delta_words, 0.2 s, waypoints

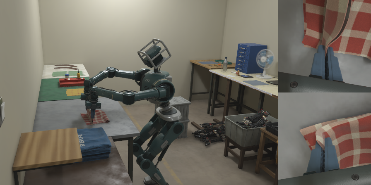R -414 777 2073, -7 100 -3, 95 7 30, 3. L -339 782 1897, -7 100 -3, 95 8 29, 3. Base. Camera 1639, 1 29 96, 100 -2 0

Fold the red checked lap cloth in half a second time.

R left 14 down 17 near 6 tipaway 1 tipright 2 close 2 L left 19 down 19 near 6 tipaway 1 tipright 3 close 3 B499500500
